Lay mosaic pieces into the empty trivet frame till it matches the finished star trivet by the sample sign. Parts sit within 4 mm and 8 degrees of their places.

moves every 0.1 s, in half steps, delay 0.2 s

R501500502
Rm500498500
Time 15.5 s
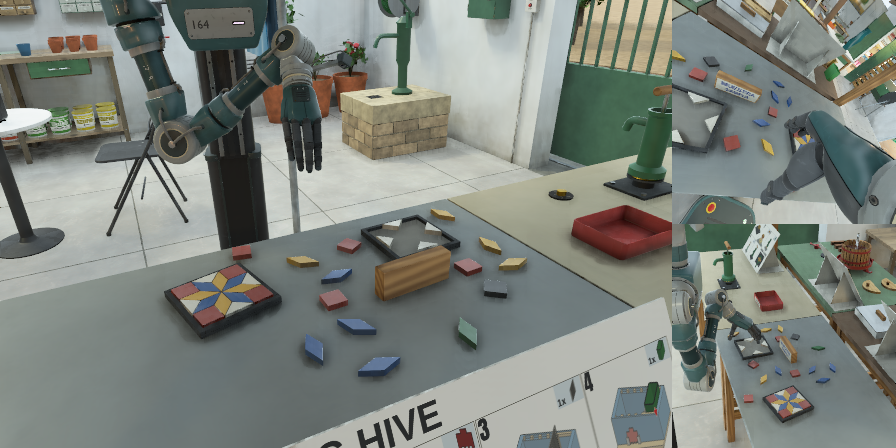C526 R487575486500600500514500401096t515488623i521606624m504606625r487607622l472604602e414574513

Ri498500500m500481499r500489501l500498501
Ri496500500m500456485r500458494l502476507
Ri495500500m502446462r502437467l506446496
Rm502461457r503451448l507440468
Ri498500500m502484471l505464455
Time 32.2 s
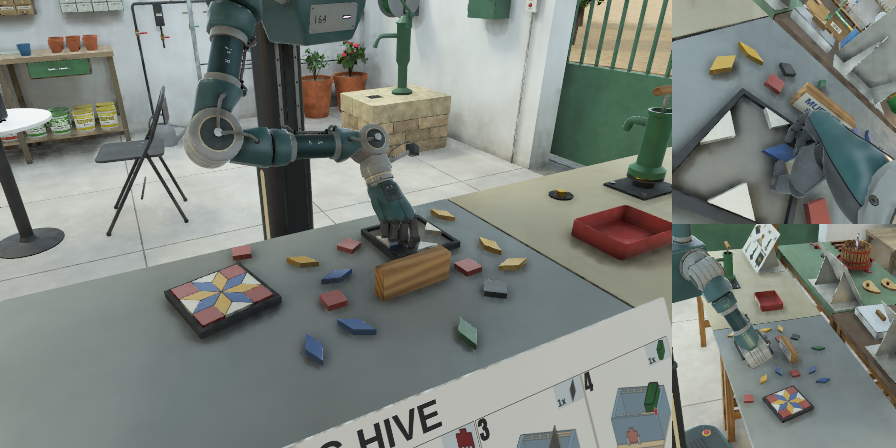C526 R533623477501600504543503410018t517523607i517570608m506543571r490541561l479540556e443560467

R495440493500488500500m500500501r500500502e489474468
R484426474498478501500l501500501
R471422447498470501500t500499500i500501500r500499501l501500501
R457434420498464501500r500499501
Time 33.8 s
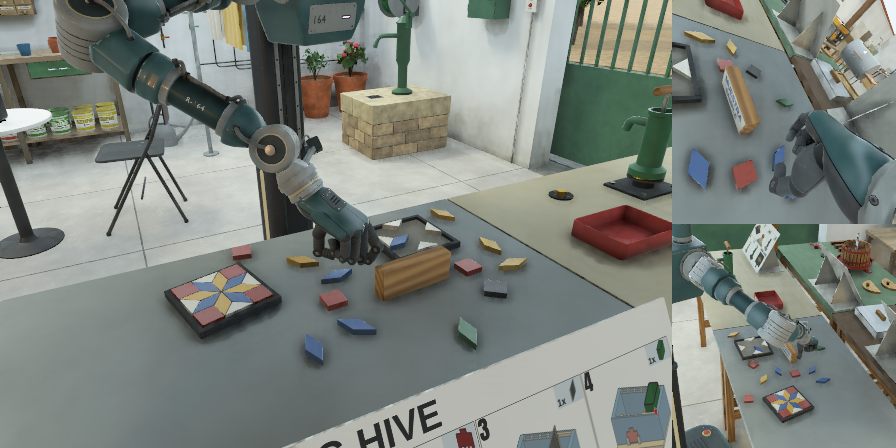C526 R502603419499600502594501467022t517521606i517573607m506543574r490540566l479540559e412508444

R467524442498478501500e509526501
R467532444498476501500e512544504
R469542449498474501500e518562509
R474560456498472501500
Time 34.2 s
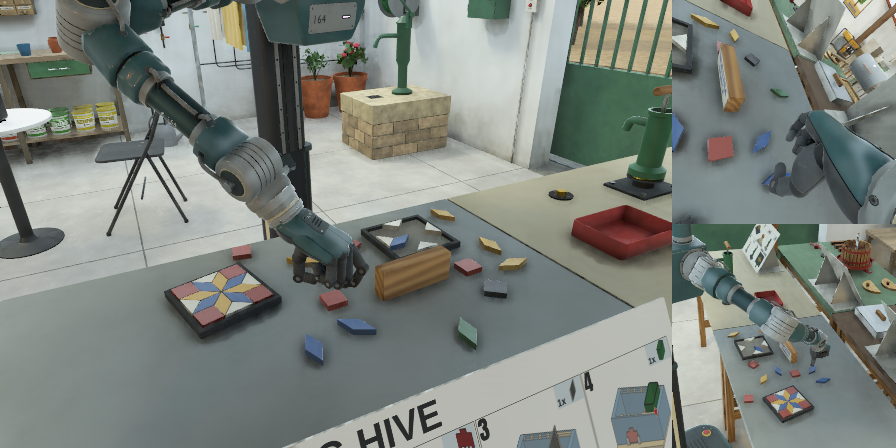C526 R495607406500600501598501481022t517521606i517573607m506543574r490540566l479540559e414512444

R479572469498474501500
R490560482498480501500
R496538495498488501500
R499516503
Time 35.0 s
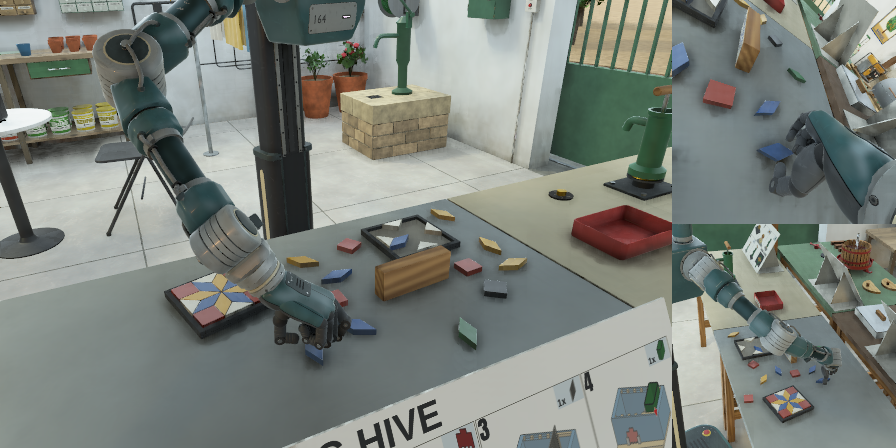C526 R490622397500600501600500502022t517521606i517573607m506543574r490540566l479540559e422526445

hold
R503498503
hold
R503498501
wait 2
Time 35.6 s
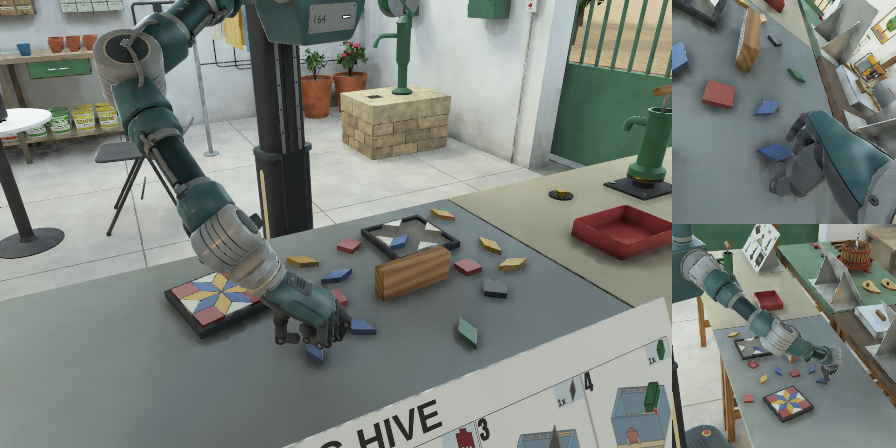C526 R491622397500600501600500502022t517521606i517573607m506543574r490540566l479540559e422526445

hold
R501508508500498500500
R502520512502496499500t500503500i500498500
R502522512t500505500i500495500
R501516504
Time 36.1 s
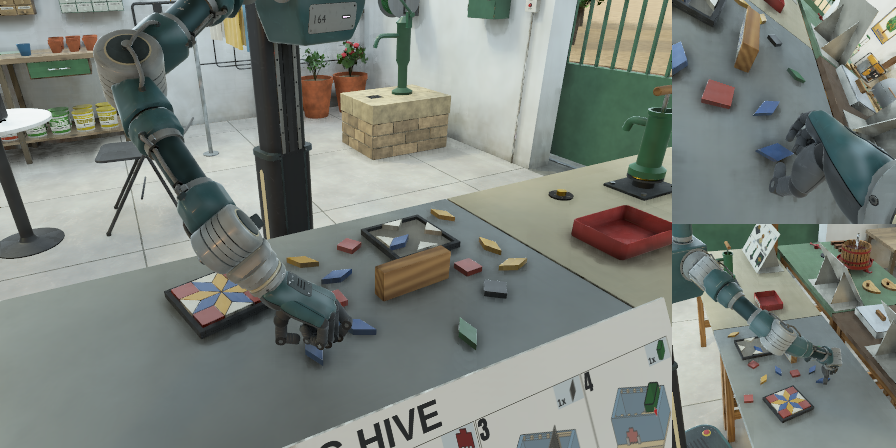C526 R491623398500600501600500503022t517521606i517573607m506543574r490540566l479540559e424528445

R499508504i500495500
Rt501502500i501495500
Ri501495500
Rt500500501i500499500
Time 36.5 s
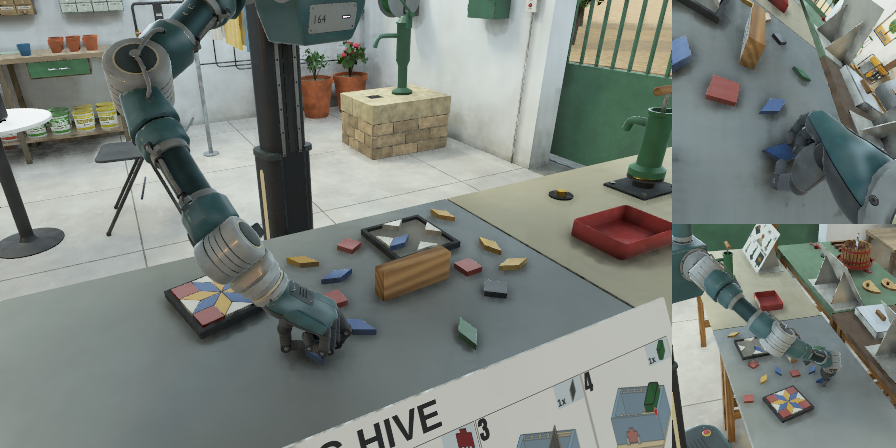C526 R491627398501600502600499504014t517526606i517567607m506543574r490540566l479540559e425530446

R501498502t500501499i500499499
Rt500503498i501497498m500500497r500500497l500500497
hold
Rt500504499i501495499m500500497r500500497
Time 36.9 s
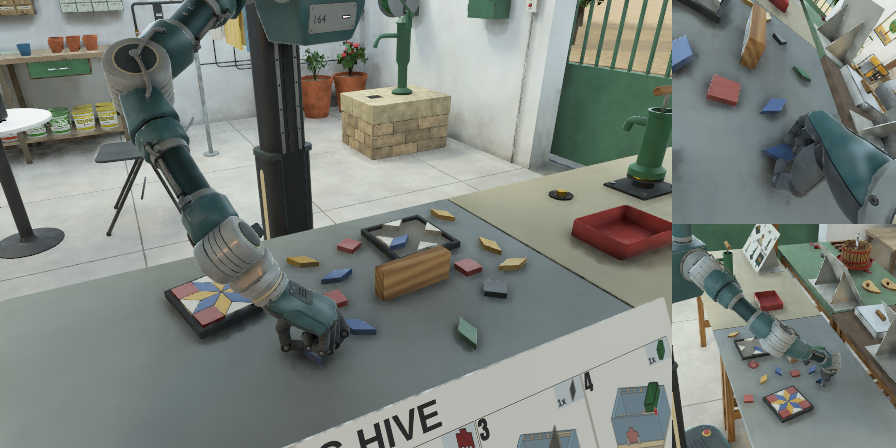C526 R491627398501600502600499504012t517527606i518565607m506543573r490540565l479540558e425530446

Rm500500497r500500497l501501498
R501492504i500494498m500500497l501501498
R501480504m500500497r500500497l500501498
R502458506500498500500
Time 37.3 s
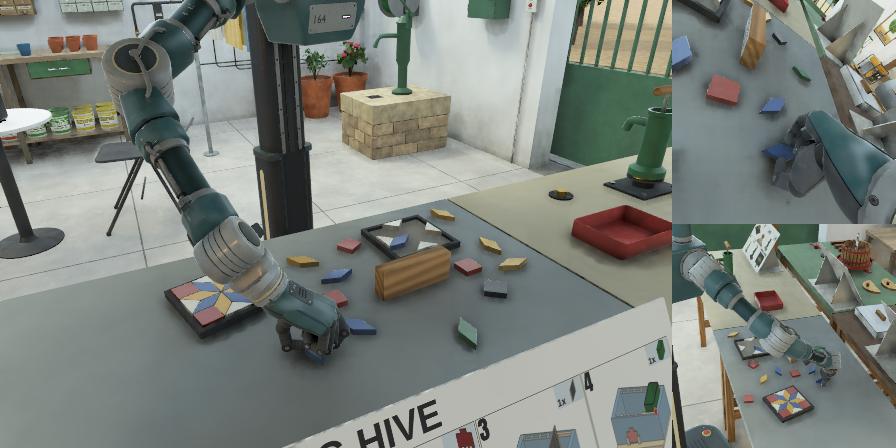C526 R491626398501600502600499504012t517527607i518565608m506543569r490540561l479540555e425530446

R506434511500496500500m500500497r500501497l500500498
R518416528500492500500
R538408552500488500500m500500497l500501498e468440492
R556418580500486500500m500501498r499501499
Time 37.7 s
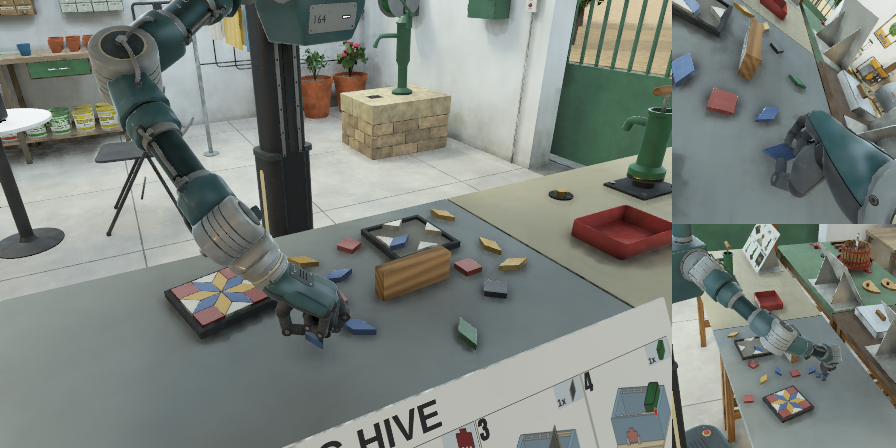C526 R492615400500600501600500507012t517527607i517565608m506544565r490541558l479541553e419522445

R570440596500486500500
R577466609502486499500
R580484612502486499500m500501499r500501499l500500499
R579496614502486499500e528512488
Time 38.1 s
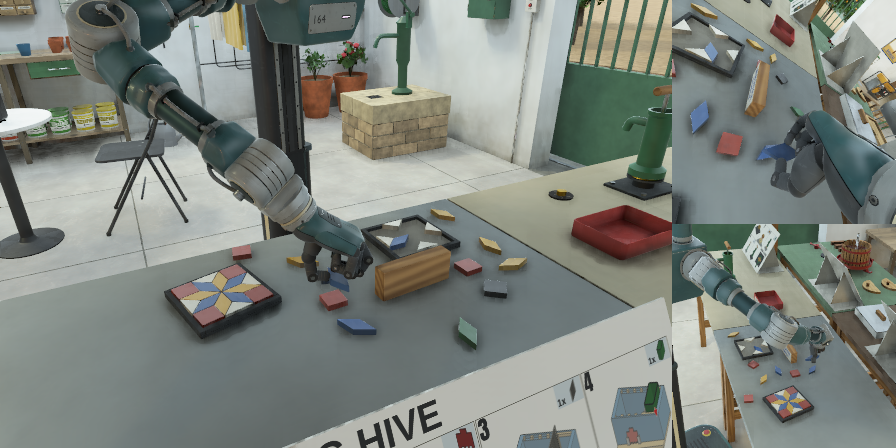C526 R504602417500600501599500516012t518527607i517565608m506544563r490541557l478542552e416515443

R580498614501486497500e535516485
R579498614501486497500
R579498616502486499500
R579500614500486500500
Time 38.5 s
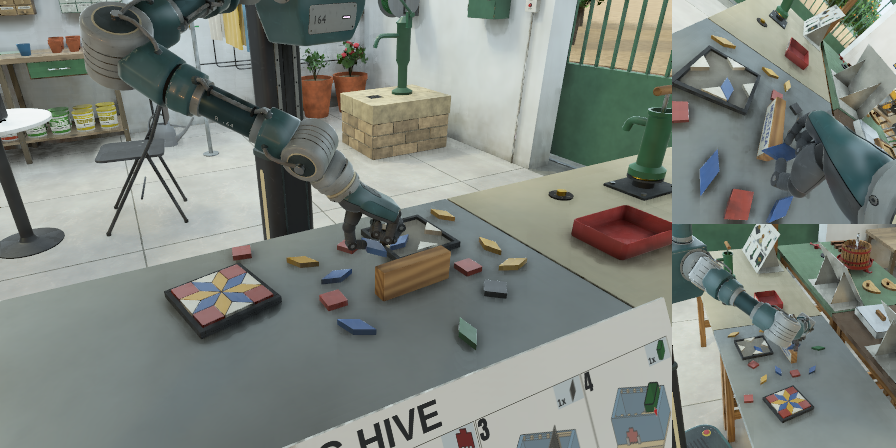C526 R520602439500600501597500526013t518527607i517565608m506545562r490542556l478542551e423518441

R579502614500486500500
R576512613500486500500
R575526609502486499500
R564546598500486500500
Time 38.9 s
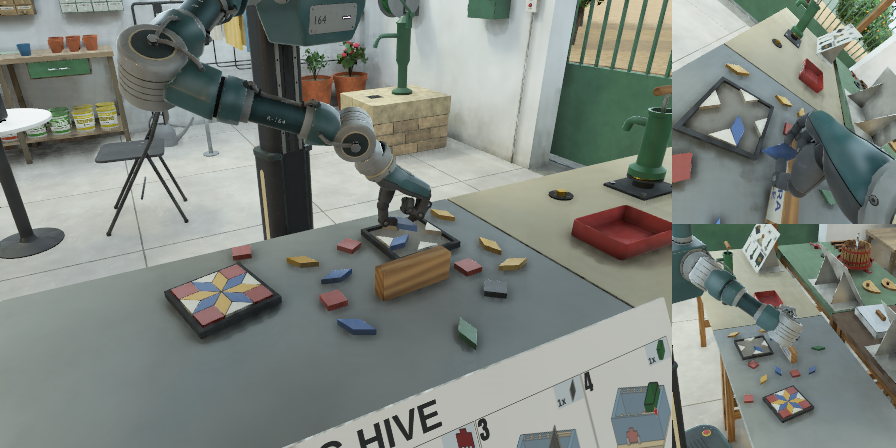C526 R535603462500600500594500535013t518527607i517565608m506545562r490542556l478542551e436528440

R551566578500488500500
R533570550500490500500e551540518
R515560524499494498500
R505536509499496498500
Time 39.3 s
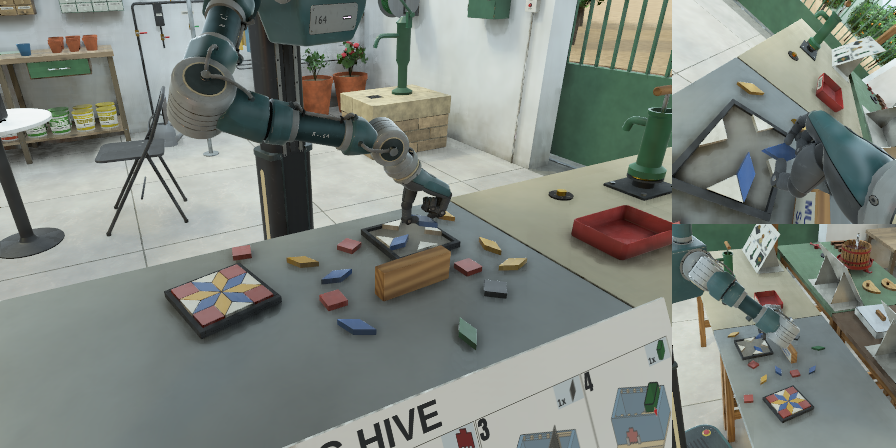C526 R546614478499600501590501543013t518527607i517565608m506545562r490542556l478542551e450539444

R499518504
hold
hold
hold
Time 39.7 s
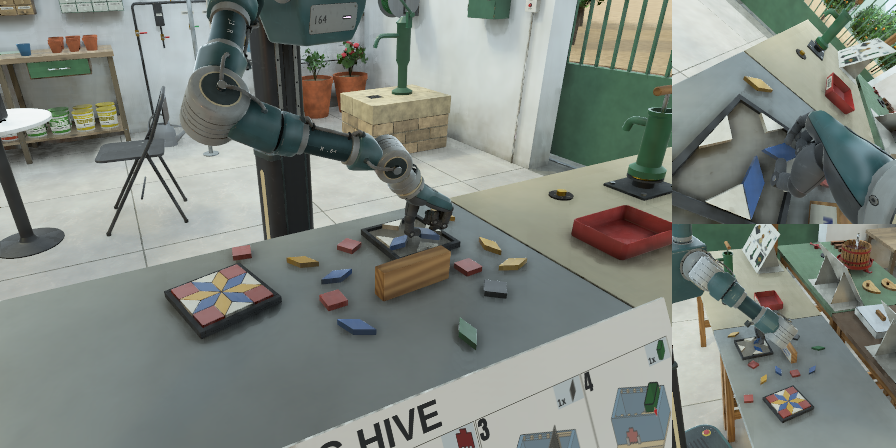C526 R547619478500600501590500544013t518527607i517565608m506545562r490542556l478542551e452541445

R499500503499498503500
R497504503
R499510503501498502500
R499516503t499503498i501496498r500501500
R500516500t500501500i500499500
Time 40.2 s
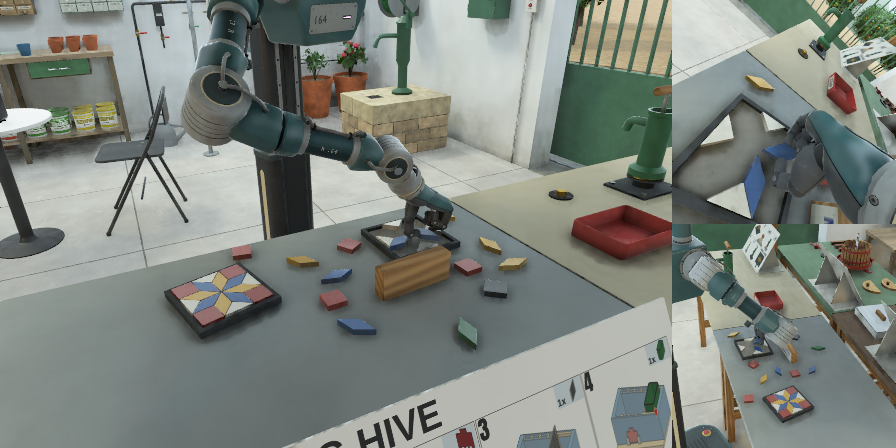C526 R546620478498600501589501545013t518527607i517565608m506545562r490542556l478542551e452541445

R498512501t500499500i500501500r500499500
R500506500t500498500i500501500r500499500
Rt500497500i500502500
Ri500504500m500499504r500500503l500499503
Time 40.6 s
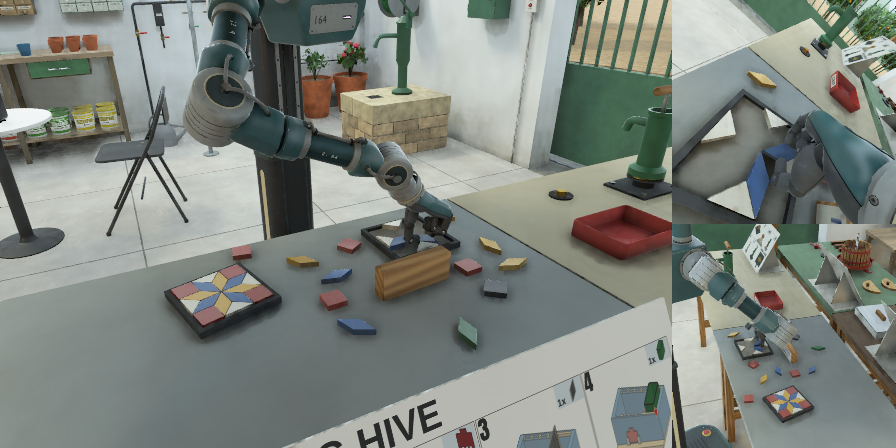C526 R546623478498600501589501546014t517526607i517566608m506545562r490542556l478542551e453542445

R499500503498500501500m500498507r500499504
Rm500498507r500497504l501498506
Rm500500506r500499506
Rm500500505l500500503
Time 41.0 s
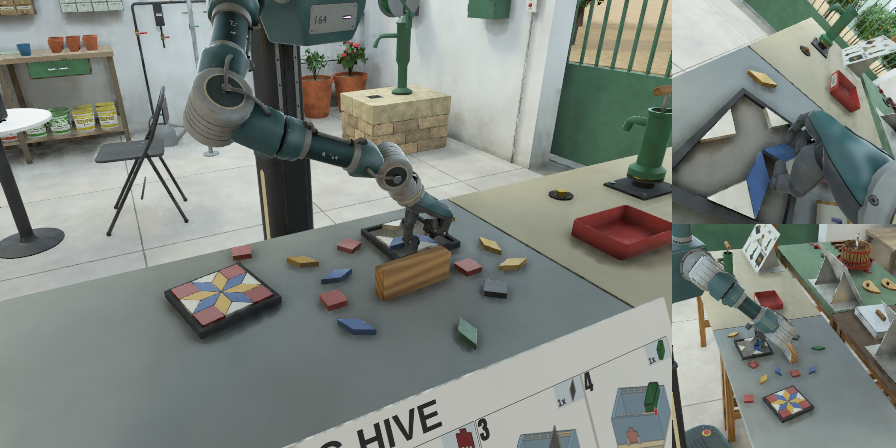C526 R546623478498600501589501546017t517524607i517570608m506543568r490541559l478541554e453542445

Rl500500502
Rm500500502r500500502l500500502
hold
R499500503
hold
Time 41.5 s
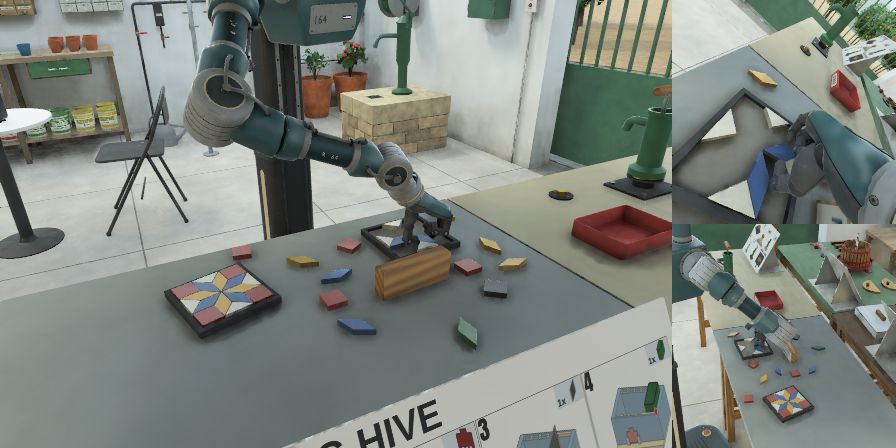C526 R546623478498600500589501546017t517524607i517570608m506543574r490540566l478540559e453542445

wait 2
R501486504
R499472503t499498499i499502499
R495448498t498492500i499508499
R485430488t499492501i499508500
R466420465
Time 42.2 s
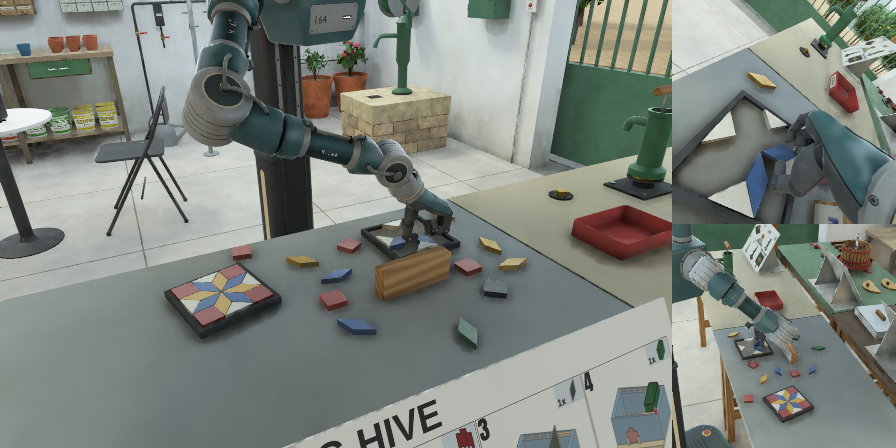C526 R546620478498600500589501546019t517523606i517571607m506543574r490540566l478540559e451540444

R442426444
R423446425
R414466418502500499500
R410484413499502498500
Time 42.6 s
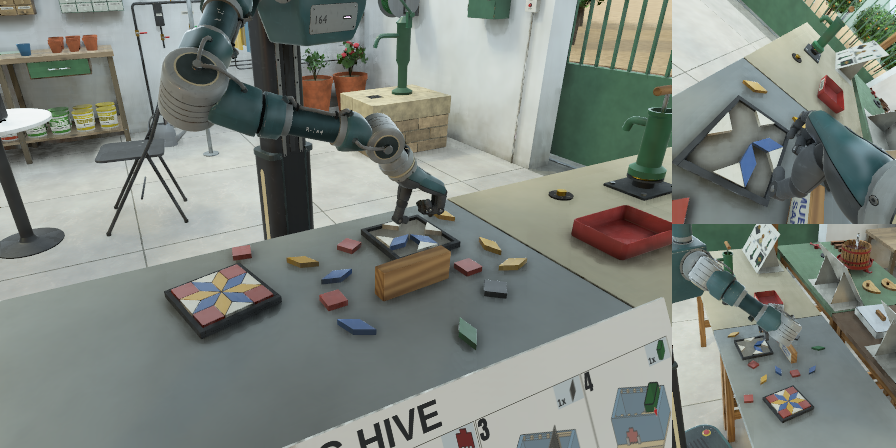C526 R537605469498600500589501546030t516516608i516578608m506543574r490540566l478540559e439528440

R409494411
R408504414
R410512413
R411528415e459478515
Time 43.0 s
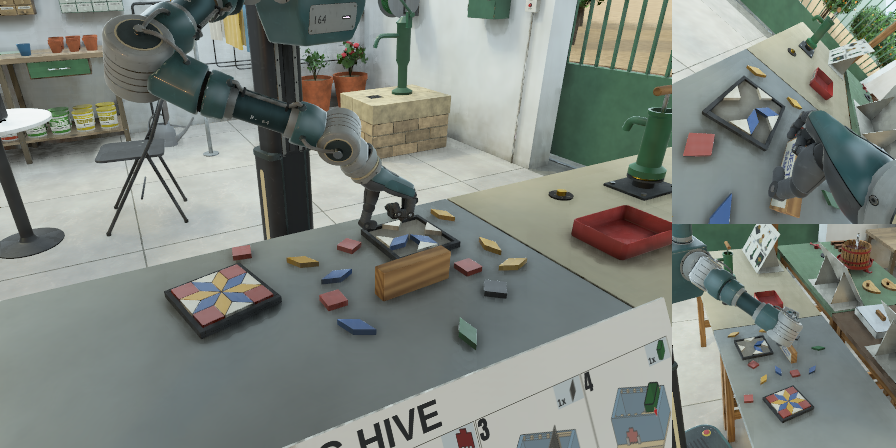C526 R519602452500600501589500545030t516516608i516578608m506543574r490540566l478540559e423518441

R417546421
R434566439498500501500
R456578460
R476570481
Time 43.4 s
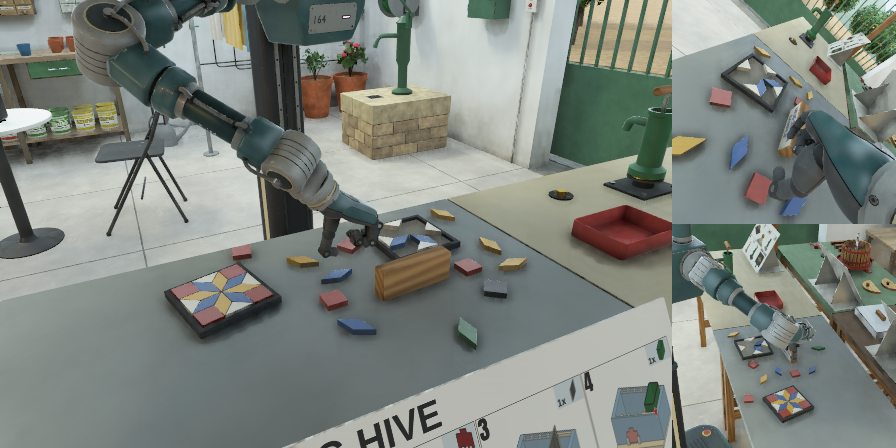C526 R502609435500600502589499545030t516516608i516578608m506543574r490540566l478540559e417517444

R489550493
R497524499
R501508502
hold
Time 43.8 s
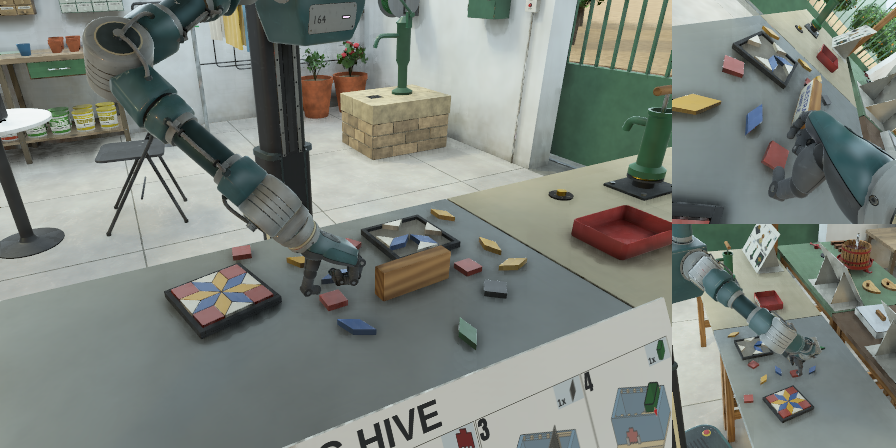C526 R498622430500600501589499545030t516516608i516578608m506543574r490540566l478540559e419523445

hold
R501510502
R501520502t500502499i500498500
R499522503t500504499i500495500
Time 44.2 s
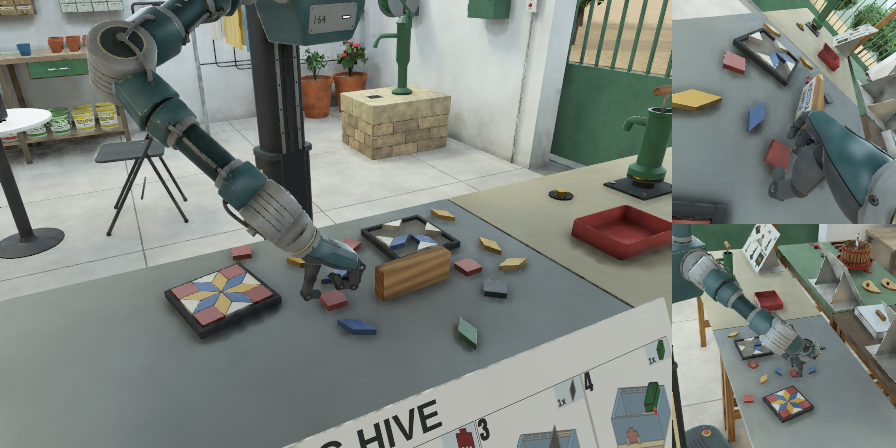C526 R498623430500600501589499545030t516516608i516578608m506543574r490540566l478540559e420524445

R499516504
Rt501505500i501495500
R501502504i501495500
Rt500503500i500495500
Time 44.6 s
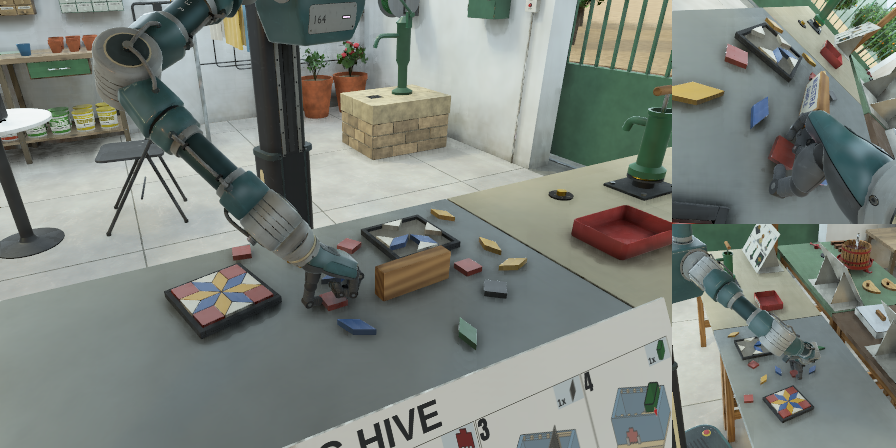C526 R498627431500600501589499545023t516520607i517573608m506543574r490540566l478540559e421526446

Rt499499499i500499499
Rt499502498i500497498m500500497r500501498l501500498
Rt500503499i501496498r500500497
R501498502t501505499i501495499m500500497r500500497l501500497
Rm500500497r500500497
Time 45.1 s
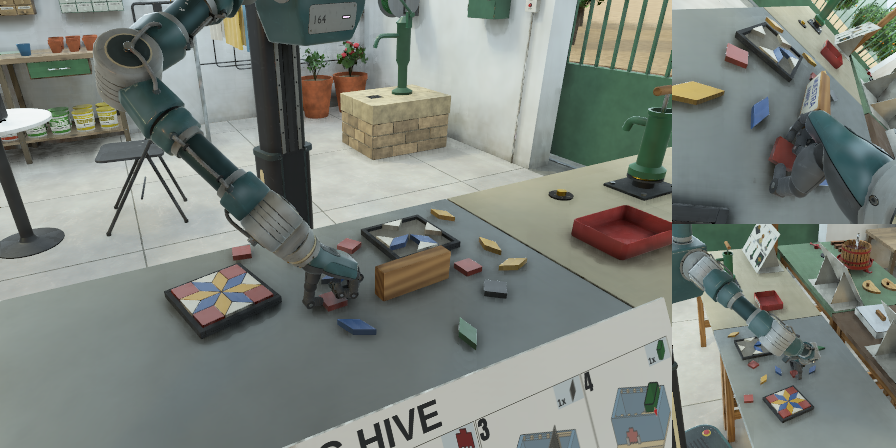C526 R498627430500600501589499545021t516521606i517571607m506543572r490540565l479540558e421526446

Rt501505499m500500497r500500497l500500498
Rm500500497r500500497l500500498
R501496502m500500497r500500497l500501498
R501486502
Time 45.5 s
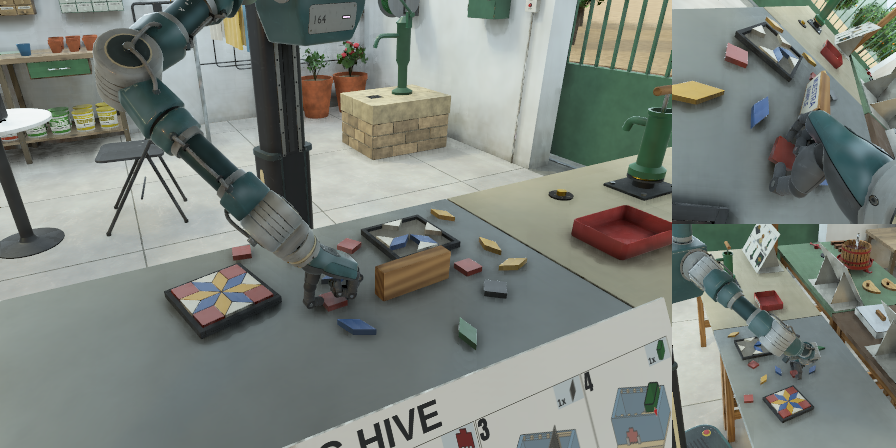C526 R498626430500600501589499545020t517521607i517571608m506544569r490540561l479540555e421526446

R501472504i501494498m500500497r500501498l500501498
R503448508
R509432514e480456492
R528420531m500501498r499501498l500501498
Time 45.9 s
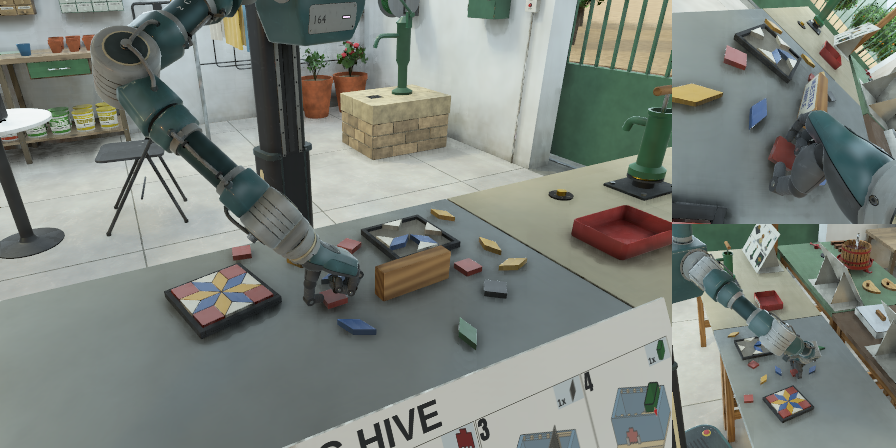C526 R498623430500600501589499545020t517522607i517571608m506544565r490541558l479541553e419523445

R550424552
R571450575
R581476586502502499500r500502499
R584496593
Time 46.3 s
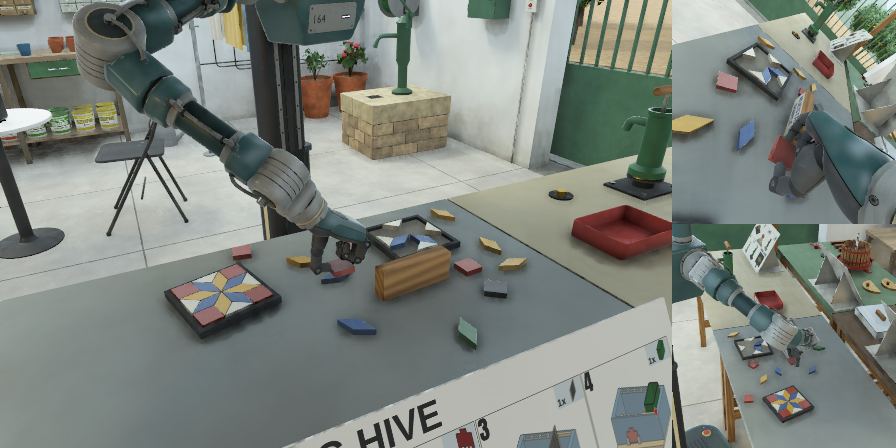C526 R504608437500600500589500545021t517521607i517571608m506545563r490542556l478542551e418517443

R586498593e555526483
R584504593
R582510588
R564534573
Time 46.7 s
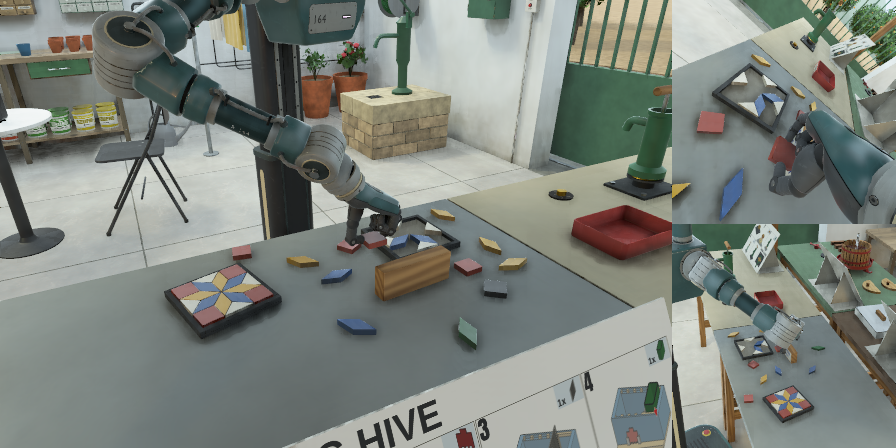C526 R519607452499600501590500544021t517521607i517571608m506545563r490543555l478542551e426521441

R546556554
R523560530
R509546514
R501522504
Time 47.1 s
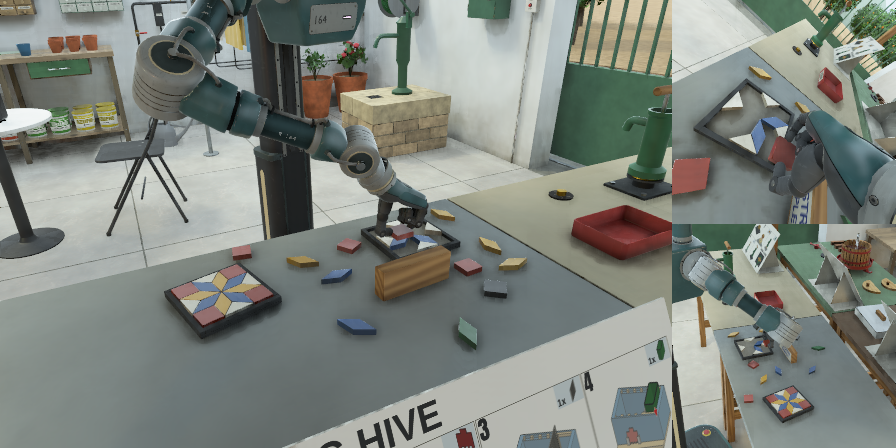C526 R533615467499600500590501544021t517521607i517571608m506545563r490543555l478542551e440532441

R499508504
hold
hold
R501498502
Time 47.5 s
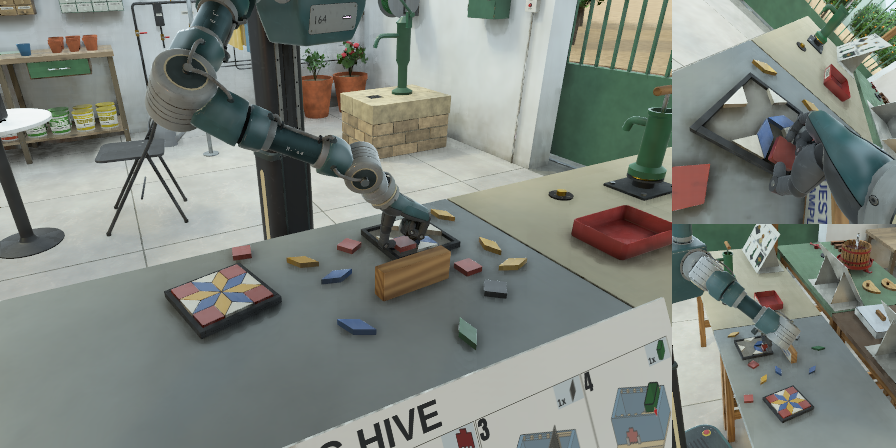C526 R533620468499600500590500544021t517521607i517571608m506545563r490543555l478542551e441534442

R501500502498500501500
R503502501496500501500
R503506501
R501508502
R499508503
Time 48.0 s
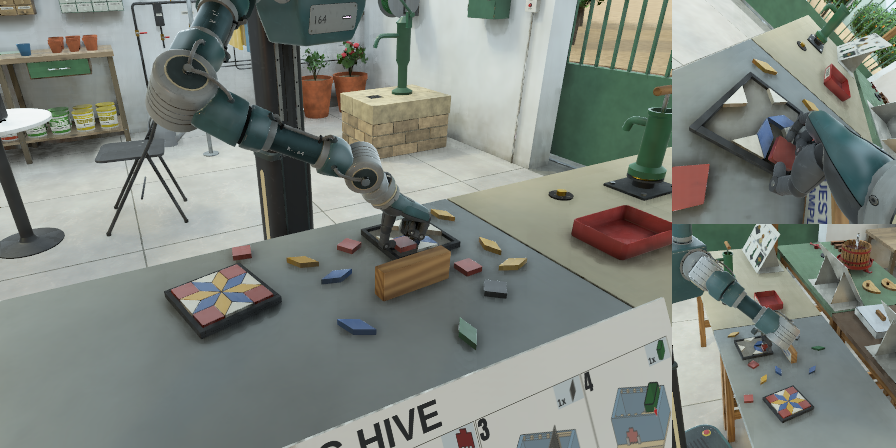C526 R534620468499600499590501544021t517521607i517571608m506545563r490543555l478542551e441534442

R498504505498498501500
R499504504
R499506504
R499508504
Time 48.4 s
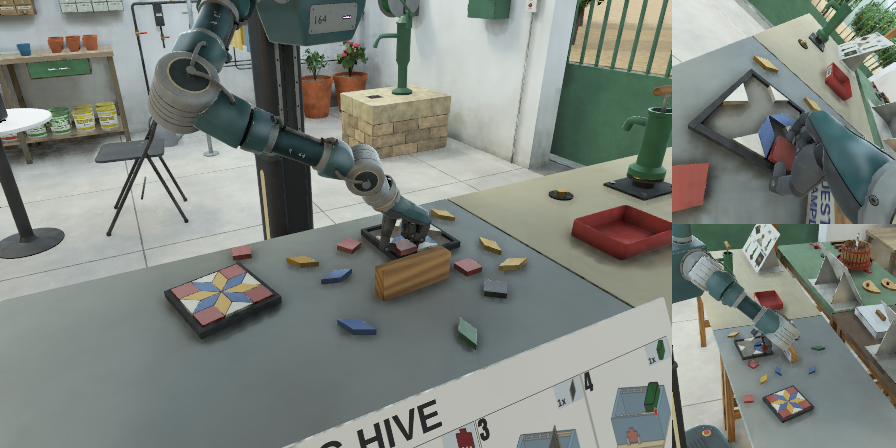C526 R534622468499600499590502544021t517521607i517571608m506545563r490543555l478542551e441535443

R499504504
hold
hold
Rt500502499i500497499
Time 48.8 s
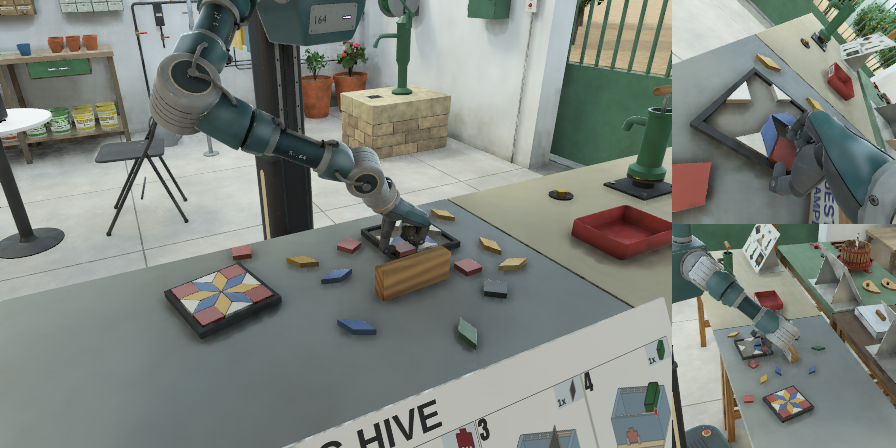C526 R534623468499600498589502545021t517521607i517571608m506545563r490543555l478542551e442535443

Rt501500500i500499500
Rt500499500i500501500
Rt499498500i500502500
Rt499497500i500504500m500500501r500499501l500500501
Rt499497500i499504500m500499506r500498504l500498504
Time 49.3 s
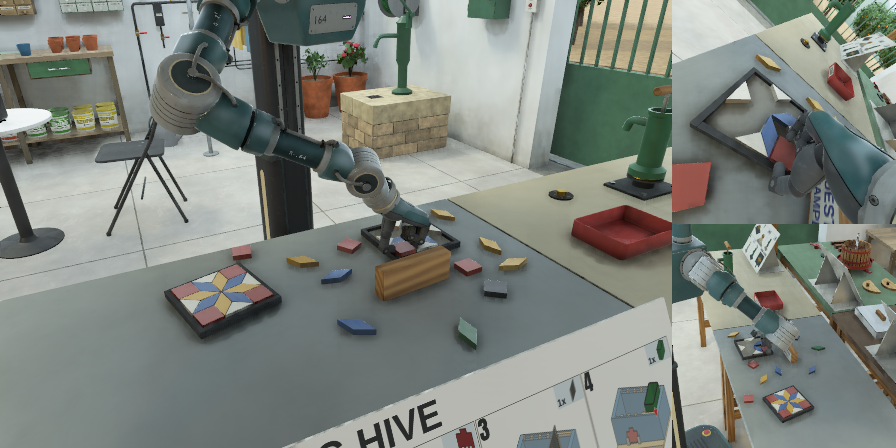C526 R534623468499600498589502545022t518521607i517571608m506545563r490543555l478542551e442535443

Rm500498507r500497505l501497504
Rm500499507r500499506l500499503
Rm500500505l500500502
Rm500501504r500500502
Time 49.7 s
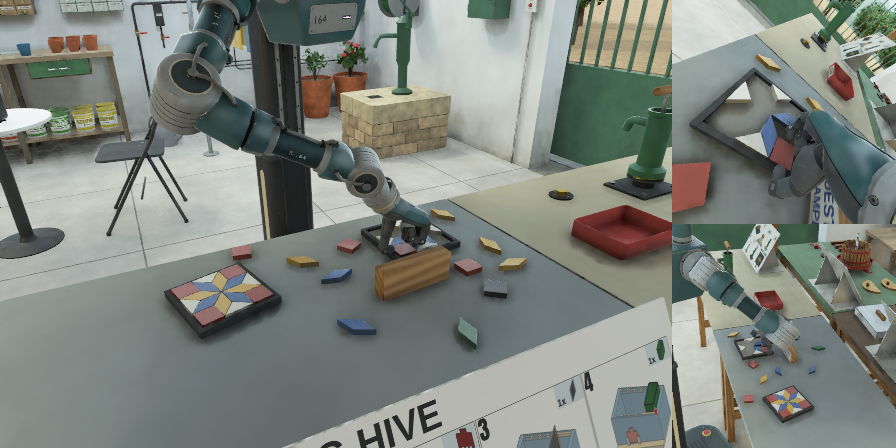C526 R534623468499600498589502545026t516518607i516576608m506543569r490540560l478539554e442535443

R501492502r500500502l501500502
R501480502r500500502
R500462500t500502500i500499500r500500503l501499503
R495442493500496500500t500504499i501496499m500500499r500500501l500499502
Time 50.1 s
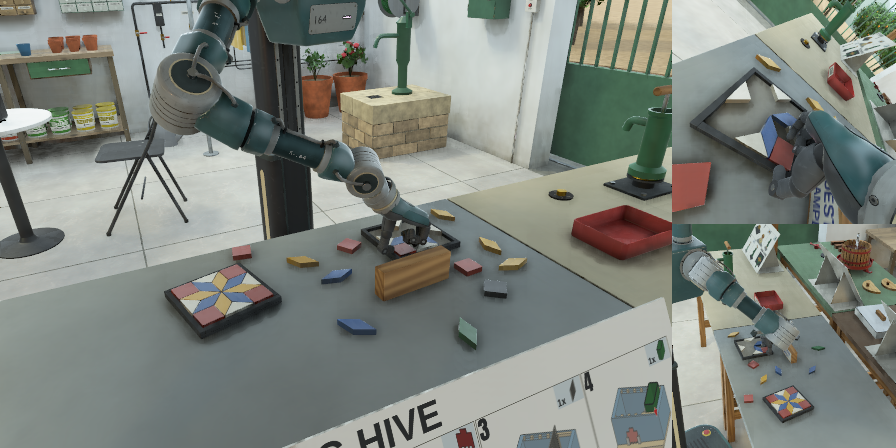C526 R534622468499600498589502545027t516517607i516576608m506544574r490541564l478540557e441535443

R487428475502492499500t500501500i500499500m500500501r500500501l500500502
R474424445502490499500t500503499i500498499m500500499r500500499l500501500
R463436420500488500500t500501500i500499500m500500501r500500501l500500501
R455456403500488500500t500500499i500498500r500499500
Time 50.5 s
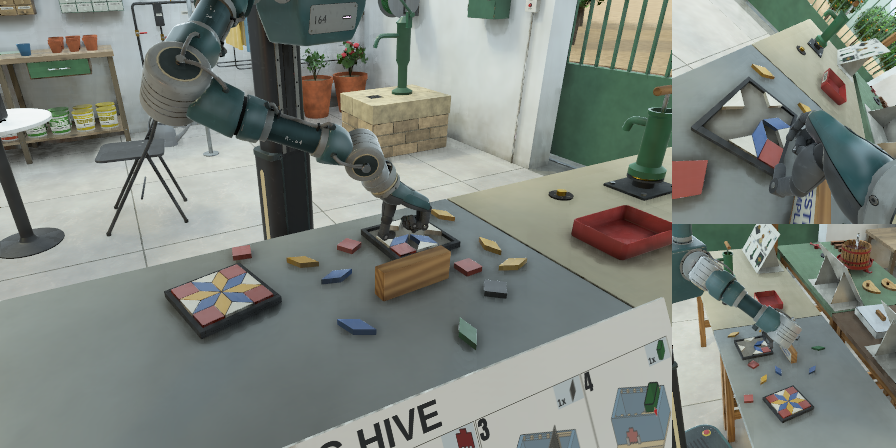C526 R532610464499600499588501548023t516520606i517573607m506544574r490541566l479539559e436527439

R452476394500488500500t500502499i500496499m500500498r500500498l500500498
R449488391500488500500t500500501i500501500m500500501r500500501l501500500
R449498391501486502500t500500501m500500501r500500501e491488499
R449508393501486502500m500500501e502498499
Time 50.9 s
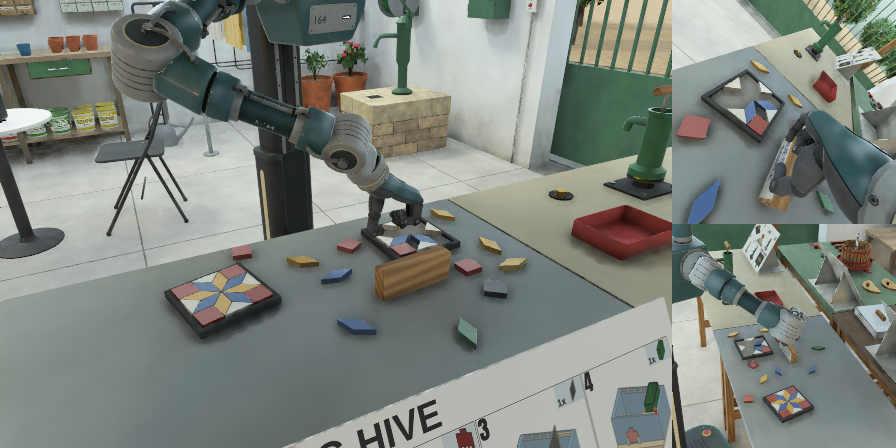C526 R523602444500600499583501555020t516522605i517570607m506544573r490540565l478539558e429520439

R452522394500486500500e516510498
R453542402500486500500e530526500
R460558417498488501500e544536499
R470574440499488503500e556544503
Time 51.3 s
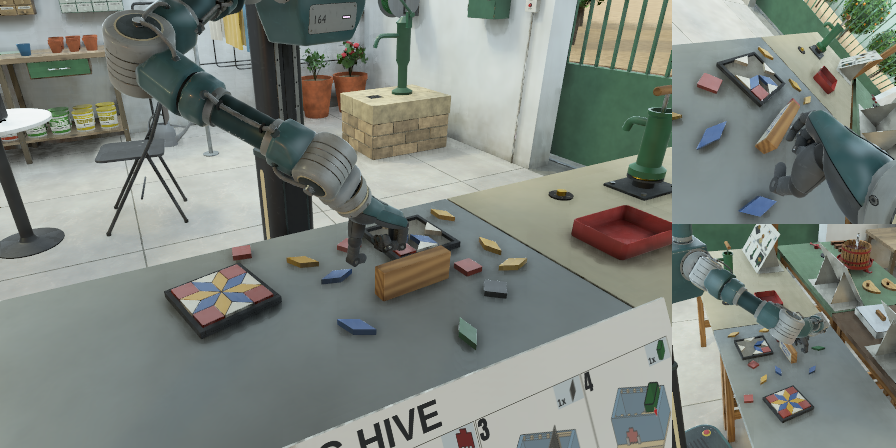C526 R513605423500600501578499563022t516521607i517573607m506544574r490540566l479539560e432521439

R481572464499490503500e557544505
R491558486e546536505
R495536498498496501500
R497516503
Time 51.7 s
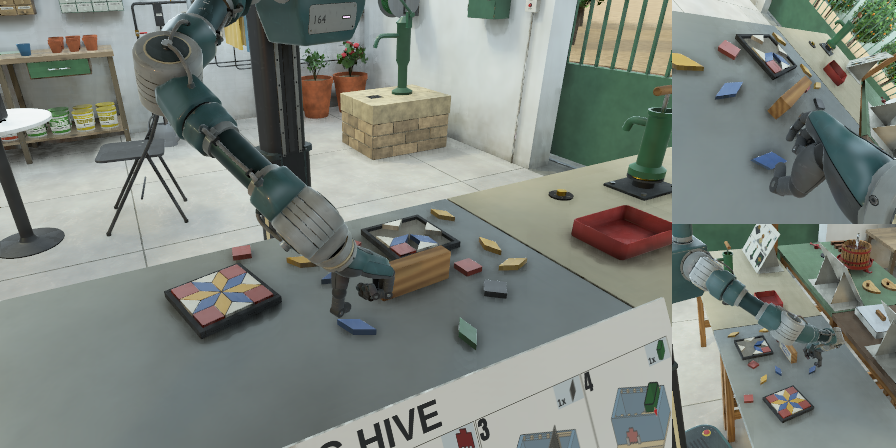C526 R508619411500600501573499568022t516521607i517573607m506544574r490540566l479539560e442529439

hold
hold
hold
hold
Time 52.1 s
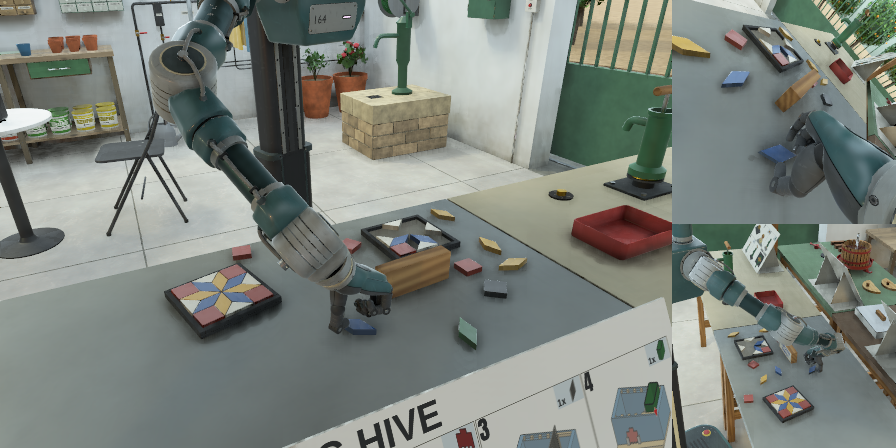C526 R508622411500600501572499569022t516521607i517573607m506544574r490540566l479539560e443530440

hold
R501496502
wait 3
R499510504
R500520506t500503500i500498501
R500524506t501505500i501496501
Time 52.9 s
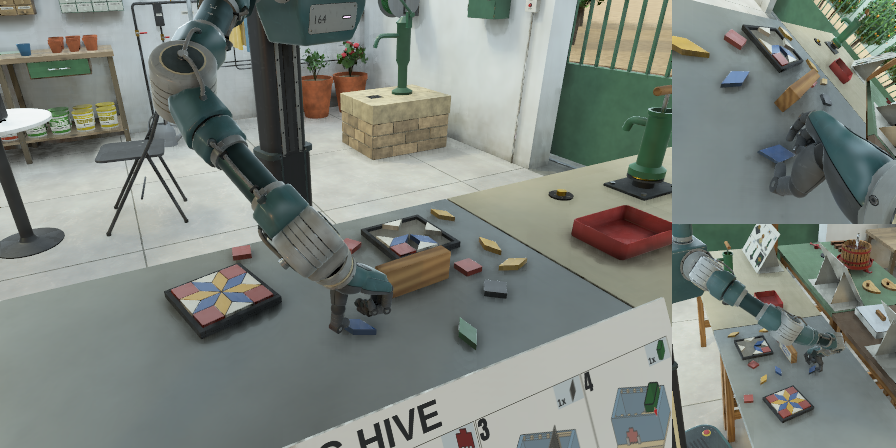C526 R508622411500600501572499569022t516521607i517573607m506544574r490540566l479539560e443530440

R501516504i501495500
Ri501495500
Ri500495500
R499498503t500501500i500495500
